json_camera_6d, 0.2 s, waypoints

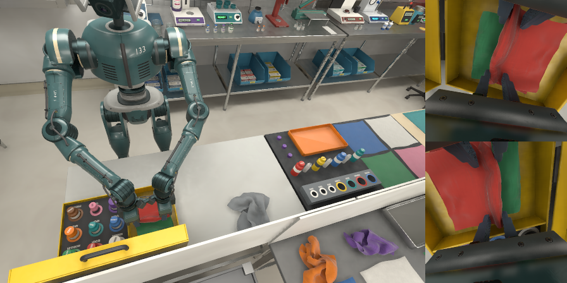R -305 317 883, -1 73 68, 35 64 -68, 26. L -203 300 908, -14 75 65, -33 -65 68, 26. Base. Camera 961, 13 -62 -77
{"right": {"position": [-0.305, 0.317, 0.883], "rotation": [0.936, -0.235, 0.263, 0.353, 0.641, -0.682], "gripper": 0.026}, "left": {"position": [-0.203, 0.300, 0.908], "rotation": [-0.933, 0.122, -0.338, -0.333, -0.650, 0.684], "gripper": 0.026}, "base": [0.000, 0.000, 0.000]}

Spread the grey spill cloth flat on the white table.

{"right": {"position": [-0.300, 0.330, 0.867], "rotation": [0.934, -0.238, 0.266, 0.357, 0.594, -0.721], "gripper": 0.026}, "left": {"position": [-0.198, 0.313, 0.892], "rotation": [-0.934, 0.119, -0.338, -0.336, -0.620, 0.709], "gripper": 0.026}, "base": [0.000, 0.000, 0.000]}
